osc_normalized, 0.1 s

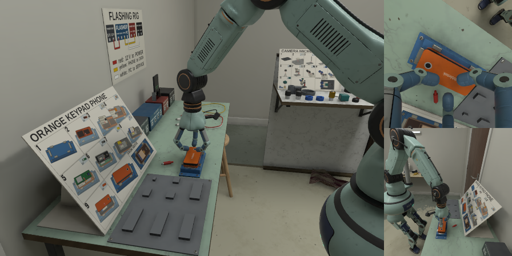R 488 -140 60, -1 0 -100, -24 97 0, 30, tips 0 -23 133, 20 12 133, -20 12 132. Base. Camera 171 577 496, 37 -83 -41, -91 -40 -1

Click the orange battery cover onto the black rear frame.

[-0.015, 0.003, 0.026, 0.000, 0.000, 0.000, 0.52, 0.000, -0.031, 0.003, 0.031, 0.018, 0.009, -0.031, 0.018, 0.010, 0.000, 0.000, 0.000]
